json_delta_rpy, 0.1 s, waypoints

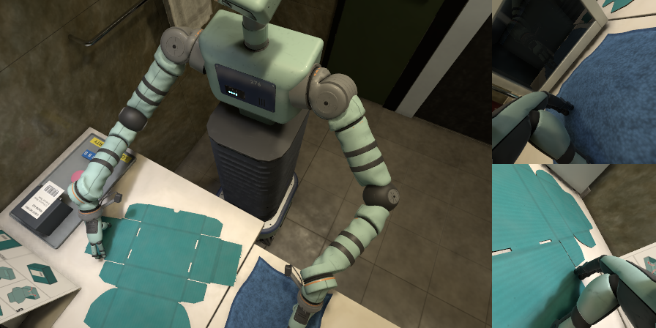R 625 -252 832, 5 -5 -100, 87 48 2, 81, tips 14 -11 103, 17 89 104, 3 89 105. L 561 386 831, 2 7 -100, -100 -3 -2, 81, tips 9 11 103, 17 -90 104, 3 -91 105. Base. Camera 620 285 1757, -43 -24 -87, -45 89 -2

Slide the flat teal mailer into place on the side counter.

{"right": {"position": {"x": 0.6, "y": 0.4, "z": -4.1}, "rotation": {"roll": -0.5, "pitch": 0.6, "yaw": 0.0}, "thumb": {"thumb_x": -0.1, "thumb_y": 1.9, "thumb_z": 1.2}, "index": {"index_x": 0.4, "index_y": 0.4, "index_z": -0.1}, "middle": {"middle_x": 0.0, "middle_y": 0.2, "middle_z": 0.0}}, "left": {"position": {"x": -0.4, "y": -1.0, "z": -3.4}, "rotation": {"roll": 0.2, "pitch": 0.1, "yaw": 0.0}, "thumb": {"thumb_x": -1.1, "thumb_y": -2.6, "thumb_z": 1.1}, "index": {"index_x": 0.3, "index_y": 0.6, "index_z": 0.2}, "middle": {"middle_x": -0.4, "middle_y": 0.2, "middle_z": 0.2}}, "base": {"forward": 0.0, "left": 0.1, "turn_left": 0.0}}
